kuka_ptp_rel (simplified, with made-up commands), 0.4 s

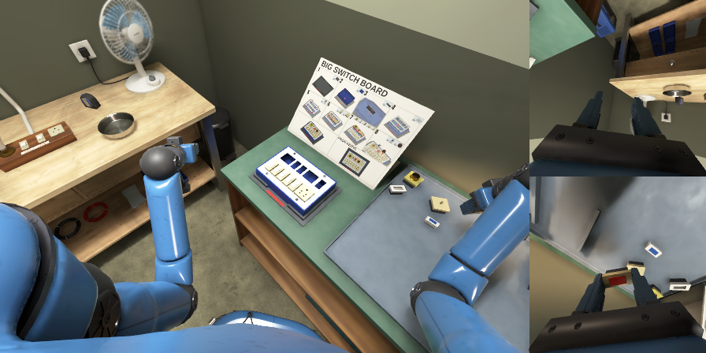R joints 31 28 104 0 -112 -43, 542 -493 121, 29 -17 -94, -18 96 -23, 47. L joints 17 6 133 0 -87 0, 542 359 167, 75 23 -62, -30 95 0, 50. Torso joints 585. Base. Camera 102 16 702, 58 13 -80, 21 -98 0

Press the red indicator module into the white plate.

R: PTP_REL {A1 -12.55, A2 -4.38, A3 7.07, A4 -0.34, A5 -0.67, A6 1.61}
R: GRIP(36.9)
